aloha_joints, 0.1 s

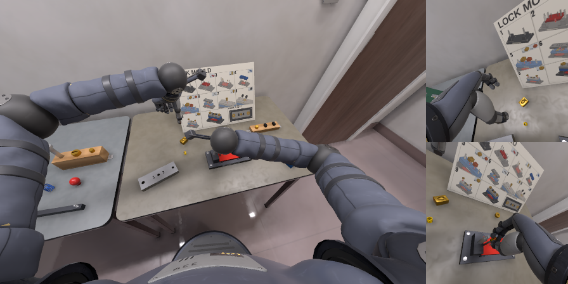R joints 58 25 -72 121 22 -110 90, 482 -64 94, 8 0 -100, 96 -27 7, 1, tips 15 39 124, 24 56 126, 6 53 125, -10 43 56, -22 42 51. L joints 93 27 -88 99 57 -102 102, 581 118 193, 0 0 -100, -82 -57 0, 67, tips 15 -6 124, 24 -87 125, 6 -88 126, -10 -40 66, -21 -40 59. Torso joints 599. Camera 126 -5 565, 63 -5 -77, -7 -100 0
[1.615, 0.478, -1.539, 1.733, 0.988, -1.784, 1.781, 0.70, 0.015, -0.006, 0.124, 0.024, -0.087, 0.125, 0.006, -0.088, 0.126, -0.010, -0.040, 0.066, -0.021, -0.040, 0.059, 1.005, 0.445, -1.260, 2.118, 0.390, -1.920, 1.565, 0.01, 0.015, 0.039, 0.124, 0.024, 0.056, 0.126, 0.006, 0.053, 0.125, -0.010, 0.043, 0.056, -0.022, 0.042, 0.051, 0.599]

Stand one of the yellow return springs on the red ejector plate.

[1.615, 0.478, -1.539, 1.733, 0.988, -1.784, 1.781, 0.59, 0.015, -0.014, 0.124, 0.024, -0.079, 0.125, 0.006, -0.080, 0.126, -0.010, -0.040, 0.066, -0.022, -0.040, 0.058, 1.005, 0.445, -1.260, 2.118, 0.390, -1.920, 1.565, 0.00, 0.016, 0.050, 0.120, 0.022, 0.047, 0.122, 0.006, 0.051, 0.123, -0.010, 0.043, 0.056, -0.021, 0.041, 0.051, 0.599]
